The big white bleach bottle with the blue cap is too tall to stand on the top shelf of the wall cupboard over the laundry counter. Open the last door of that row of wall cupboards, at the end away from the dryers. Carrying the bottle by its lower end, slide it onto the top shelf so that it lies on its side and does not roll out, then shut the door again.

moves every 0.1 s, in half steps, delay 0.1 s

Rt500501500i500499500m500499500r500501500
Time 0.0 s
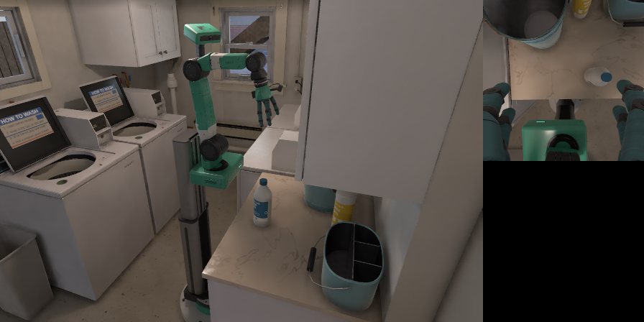C527 R531610569526596493467502406126t518426647i518574647m482574647r482426647e447562605

R503500497501502498500t500512500i500488500m500488500r500512500
R508498491504504495500
R514496483508508491500t500511499i500489499m500489499r500511499
R521494474511514486500t500507499i500490499m500490499r500510499
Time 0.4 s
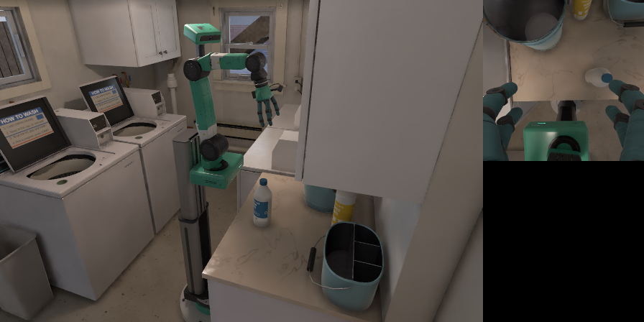C527 R532610568528596494465504406109t518437647i518563647m482563647r482437647e448562606

R525490466515518481500t500506500i500489500m500489500r500511500
R526488462517522475500t500505500i500488500m500488500r500512500
R523488462520524472500t500506500i500488500m500488500r500512500
R516488464518524471500t500507500i500488500m500488500r500512500
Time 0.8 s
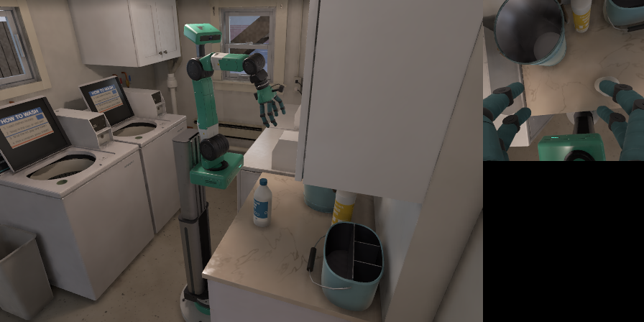C527 R538607561541591500455520413090t518444647i518550647m482550647r482450647e451561606

R513488464518524471500t500508500i500488500m500488500r500512500
R513486464515524471500t500509500i500488500m500488500r500512500
R512486466515524471500t500509500i500489500m500489500r500511500
R509486466517524473500t500509500i500495500m500495500r500505500
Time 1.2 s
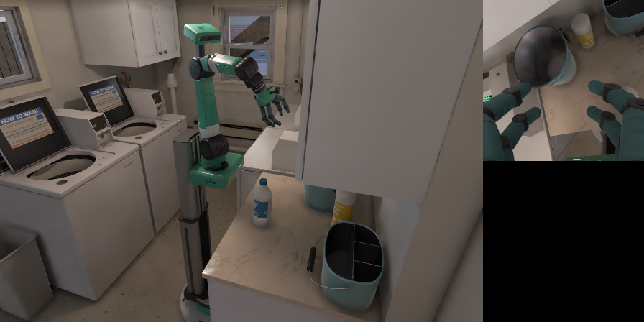C527 R541605554559581502447540425066t518454646i518536647m482536647r482464647e453561609

R508488465518524471500t500511500i500496500m500496500r500504500
R508488465518524471500t500501500
R508488465515524471500t500509498i500483496m500483496r500517496
R506486467515524471500t500505500i500499500m500499500r500501500
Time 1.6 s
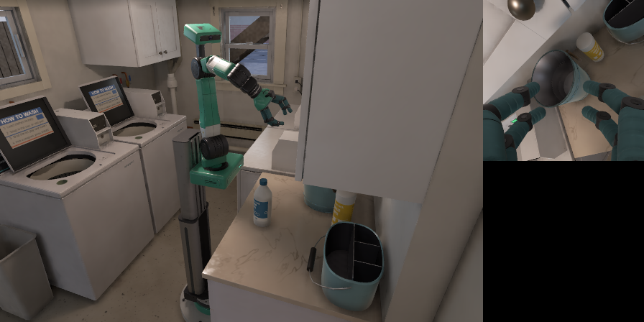C527 R543601547574567500446560441052t518463647i518531647m482531647r482469647e455561610

R505486465515524471500t500505500
R503486464518524471500t500502501
R505486463518524471500
R503486464518524471500
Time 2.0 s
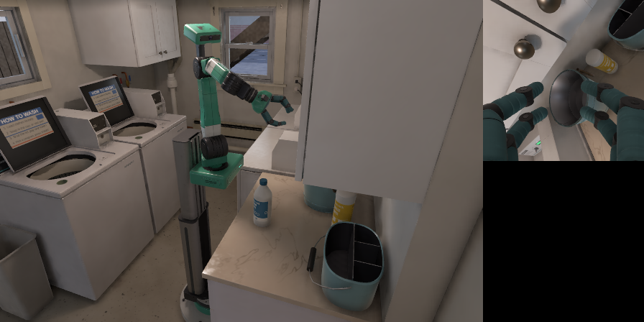C527 R544598539586551494452577458045t518469646i518530647m482530647r482470647e457561611

R502486463517524470500
R500486462517524470500
R500486459517522473500
R500486459518522471500
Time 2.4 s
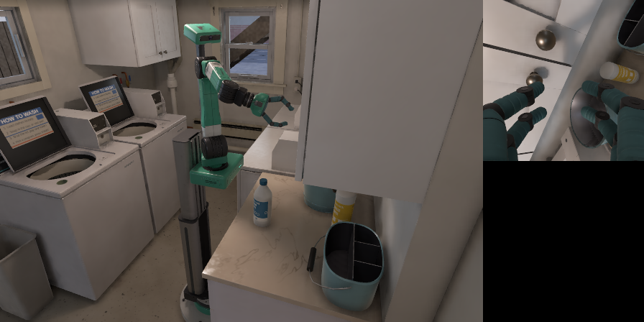C527 R545595531593533484464590475045t518469647i518531647m482531647r482469647e458561611

R500488459518524471500
R499488460517524470500
R497486462517522473500
R496486463516520474500
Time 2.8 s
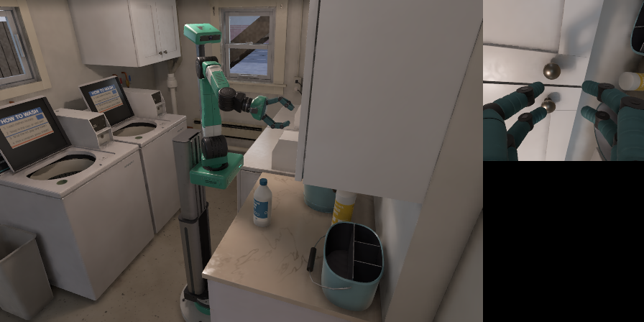C527 R545591523595516472481598491045t518469647i518531647m482531647r482469647e459561609

R497488469513516477500
R496494476509512482500
R499498486506508489500
R499498494
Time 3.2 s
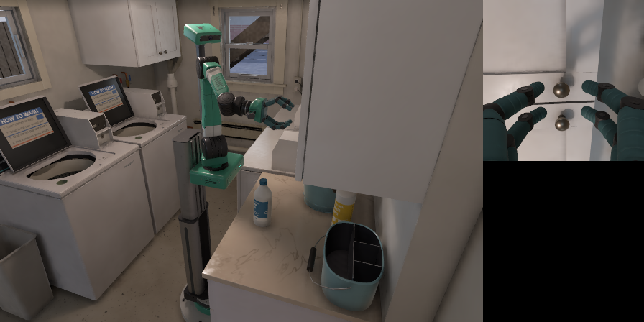C527 R544589516593506463495600501045t518469647i518531647m482531647r482469647e460561607

hold
hold
hold
R508500499500502500500t500501500i500498500m500498500r500502500
R518500497500504500500t500505499i500492499m500492499r500508499
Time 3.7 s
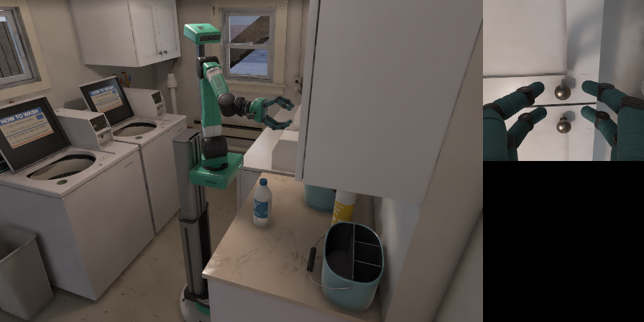C527 R544589516592505462495600502045t518469647i518531647m482531647r482469647e460561607

R535500492500506500500t500503499i500496499m500496499r500504499
R547500487500506500500t500500501i500501500m500501500r500499500
R554500484500508500500t500498501
R554500482500508500500
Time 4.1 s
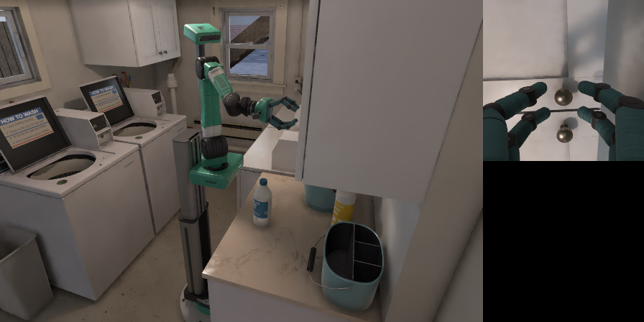C527 R550589514591505459496600502038t518472646i518526646m482526646r482474646e460560604

R545500485500506500500
R537502486500504500500t500506500i500495500m500495500r500505500
R523502490i500495500m500495500r500505500
R515502494500502500500
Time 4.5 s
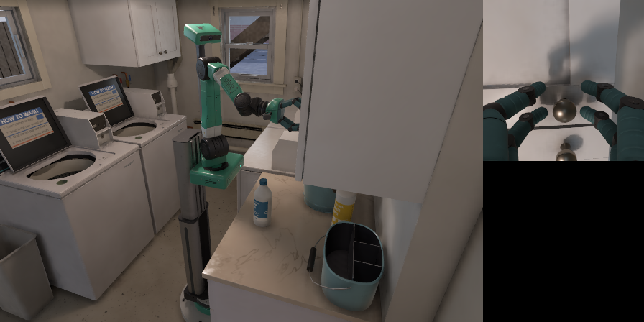C527 R559589511589505455495600502041t518472647i518529646m482529646r482471646e463560598

Rt500506500i500495500m500495500r500505500
Rt500506499i500495500m500495500
Rt500506500r500504500
Rt500505500i500495500m500495500r500504500
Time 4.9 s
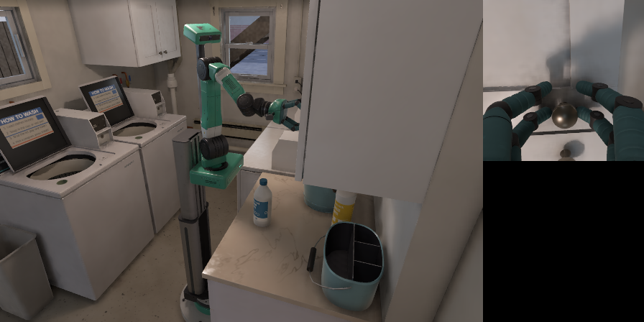C527 R561589510589505454496600502026t518480647i518522646m482522646r482477646e464560597

Rt500504500i500495500m500495500r500504500
Rt500505500m500501500r500504500
R500500500t500505500i500495500m500501500r500504501
R497500500t500505500i500495500r500504500
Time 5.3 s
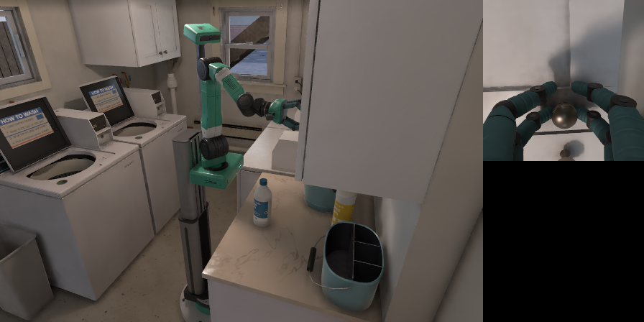C527 R561589510589505454496600502015t518486646i518517646m482520647r482480646e464560597

R490500502t500505500r500504500
R485500503500498500500t500505500i500495500r500501500
R476500504500496500500t500505500i500495500
R471500505500496500500t500504500i500495500
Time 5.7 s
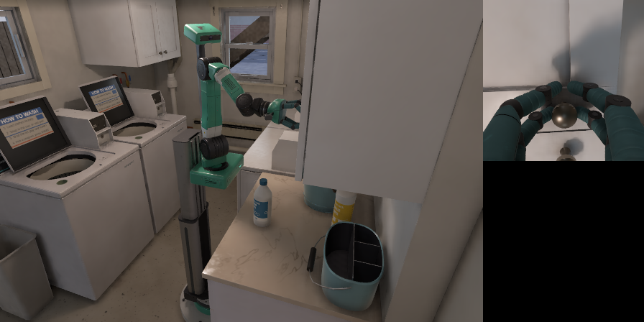C527 R560589511589505455496600502004t518492647i518512646m482521647r482483647e463560598

R462500505500496500500i500495500
R452500508500494500500i500495500
R434500508500492500500t500503498i500496498m500495498r500505498
R420500507500492500500t500504498i500495497m500493498r500507498
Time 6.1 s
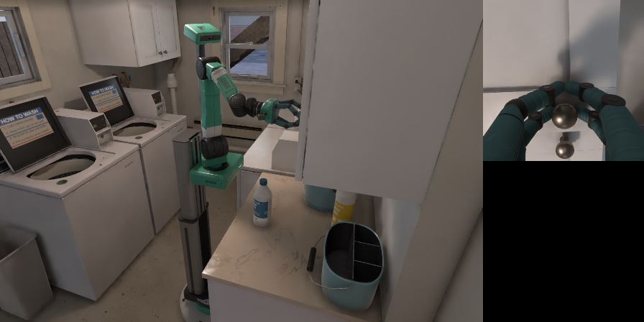C527 R552589512590505458496600502000t518495647i518508647m482522647r482482647e462560601

R407500504500492500500
R402500500500492500500
R397500494502492501500
R396500488502494501500
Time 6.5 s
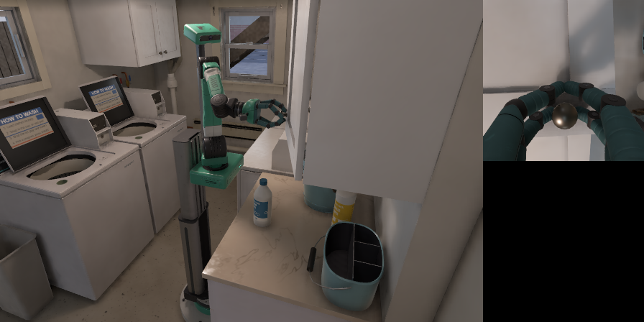C527 R534589514593504463496600502000t518495646i518508646m482520647r482484646e462561607

R397500481500496500500
R399500475499496502500
R401500466499496502500
R401500461i500496498
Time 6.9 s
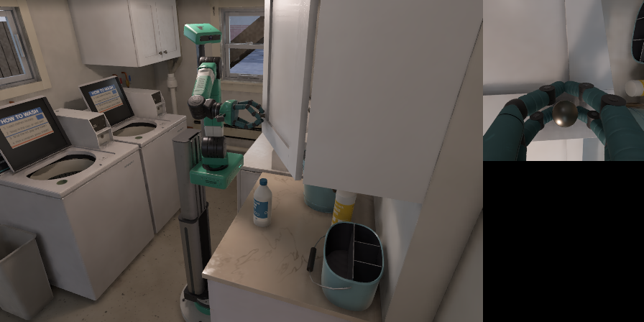C527 R513589511594505466495600502000t518495646i518508646m482520647r482484646e464560603

R403500455
R405500449t500503499
R410500443500498500500
R414500438
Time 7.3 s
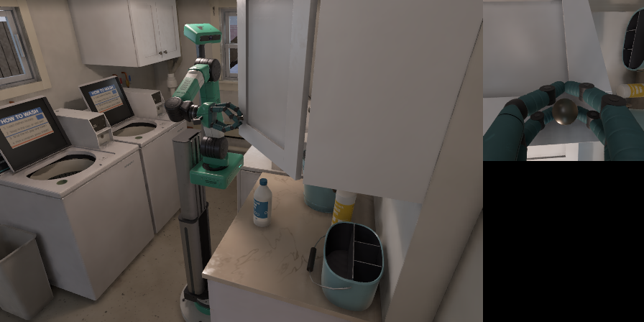C527 R493589503594505467495600502000t518496646i518508646m482519646r482485646e460561590

R416500432r500503499
R421500429
R425500424
R431500421498500499500
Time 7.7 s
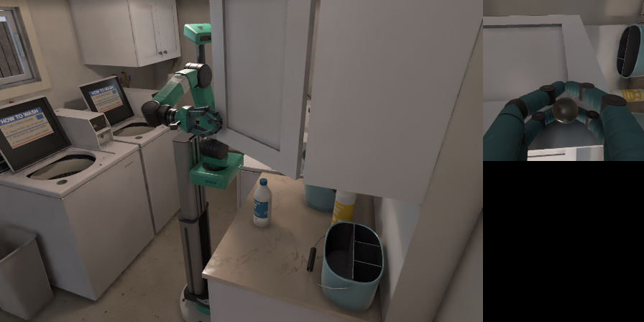C527 R476589490595506468495600502000t518496646i518508646m482517646r482487645e451564574

R438500421498498499500t500497499i500500499m500499500r500499500
R445502425t500489500i500508500m500503501r500494501
R456502436t500483500i500513500m500505501r500491501
R469500449m500505501r500492501
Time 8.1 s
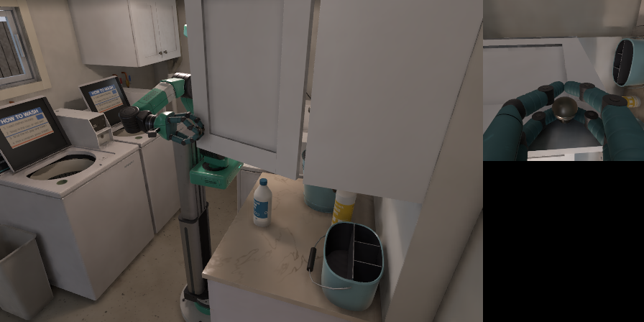C527 R462589475595506470495600502001t518492646i518509646m482516646r482487645e440572558

R481498466500500500500i500508501
R491500480
R496500492t500500501i500501500
Rt500501500
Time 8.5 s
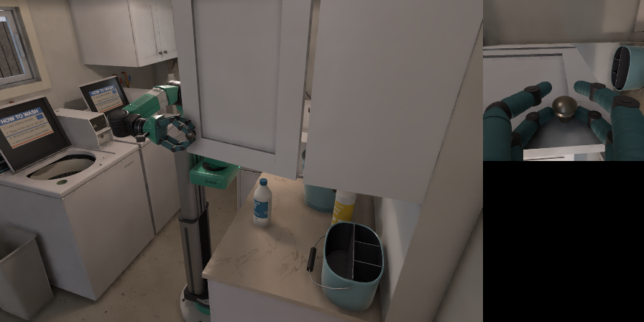C527 R457589467595506470494600502027t518478646i518521647m482520646r482479646e436577550

hold
R500500500
hold
Rt500488500i500512500m500512500r500488500
R497500500t500476500i500524500m500524500r500476500
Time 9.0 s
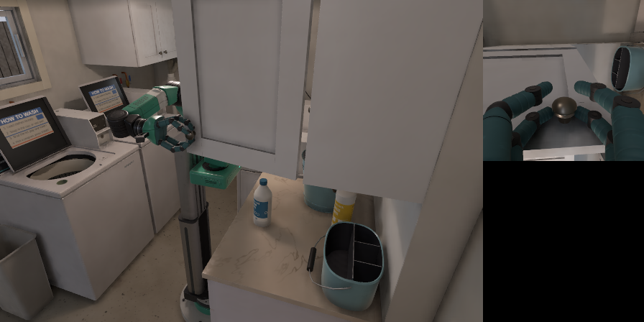C527 R457589466595506470495600502026t518479646i518521646m482520646r482479646e436577550

R492500501t500466500i500534500m500535500r500466500
R483498502t500462500i500539500m500539500r500461500
R473502504498498499500t500474500
R462508508t500486499m500516499
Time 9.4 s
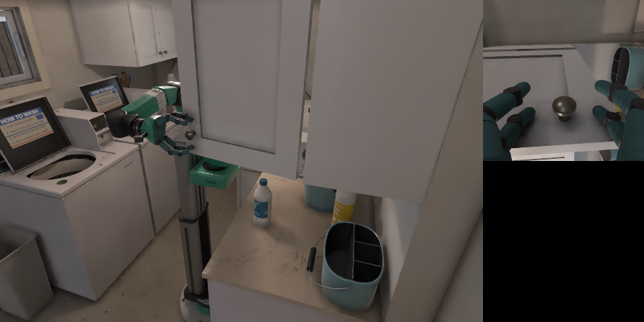C527 R456589467595506470495600502091t518446647i518553648m482553648r482447648e435578550

R454524509493498499500t500495499
R449544512486496501500
R452568518479494501500t500499500
R458588523473492501500
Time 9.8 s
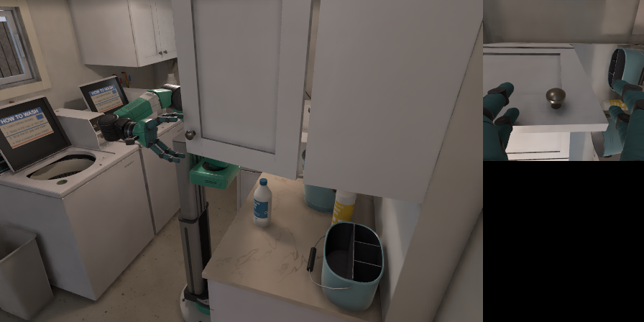C527 R447594469596504471495600496122t518431647i518569647m482568647r482431647e430581549

R473600530469492503500
R488608534468490505500
R505608538465488505500
R523604539465486505500
